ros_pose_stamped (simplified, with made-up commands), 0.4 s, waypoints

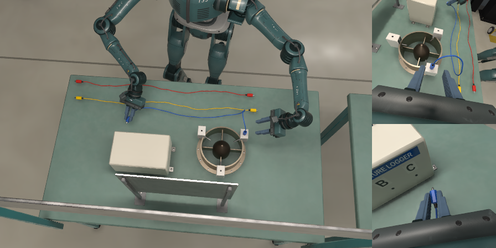R 638 -136 68, 71 -6 -70, -8 -100 -1, 14. L 530 461 207, 17 -69 -71, -97 -25 1, 40. Base. Camera 1127 389 1691, -32 -15 -94, -34 94 -3
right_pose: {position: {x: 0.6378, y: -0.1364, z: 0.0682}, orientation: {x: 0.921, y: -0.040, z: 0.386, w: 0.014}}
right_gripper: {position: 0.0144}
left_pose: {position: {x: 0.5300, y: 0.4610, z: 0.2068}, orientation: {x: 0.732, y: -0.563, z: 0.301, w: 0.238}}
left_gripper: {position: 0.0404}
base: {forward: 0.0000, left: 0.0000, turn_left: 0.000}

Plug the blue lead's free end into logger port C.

right_pose: {position: {x: 0.6475, y: -0.1311, z: 0.0619}, orientation: {x: 0.918, y: 0.075, z: 0.388, w: -0.035}}
right_gripper: {position: 0.0000}
left_pose: {position: {x: 0.5300, y: 0.4611, z: 0.2067}, orientation: {x: 0.732, y: -0.563, z: 0.301, w: 0.238}}
